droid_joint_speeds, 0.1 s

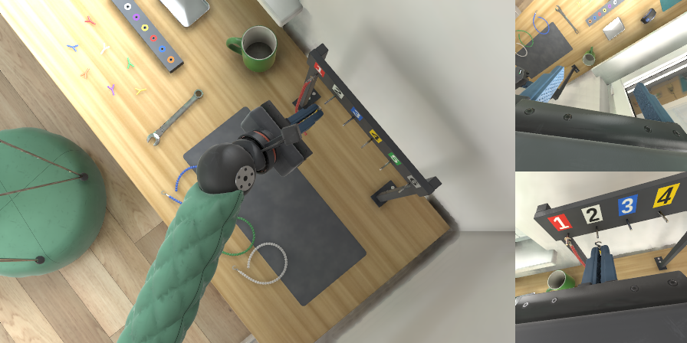R joints 86 21 -91 94 -135 39 49, 911 193 322, 62 61 -50, 70 -71 0, 3. L joints -15 129 26 106 128 -85 29, 662 440 590, 0 0 -100, 0 100 0, 110. Torso joints 737. Camera 836 -13 1200, -1 11 -99, 99 11 0

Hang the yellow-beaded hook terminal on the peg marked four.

[0.05, 0.08, -0.06, -0.01, 0.09, -0.09, -0.06, 0.96, 0.00, 0.00, 0.00, 0.00, 0.00, 0.00, 0.00, 0.00, 0.000]
